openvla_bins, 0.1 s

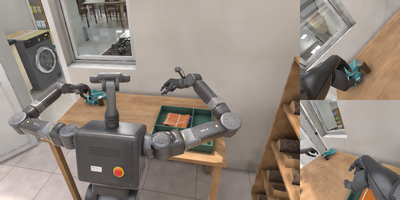R 77 -54 1265, -72 61 32, -8 -53 85, 17, tips 15 24 124, 15 70 125, 7 43 74, -10 40 66, -21 39 59. L -443 -29 1477, 21 63 75, -48 73 -48, 12, tips 15 -28 125, 16 -65 125, 6 -44 74, -10 -40 66, -22 -39 60. Base. Camera 1605, -6 -84 -53

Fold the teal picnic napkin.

128 128 128 128 128 128 45 128 128 128 128 128 128 128 128 128 128 128 128 128 128 128 126 130 133 128 126 125 31 128 128 128 128 128 128 128 128 128 128 128 128 128 128 128 128 128 128
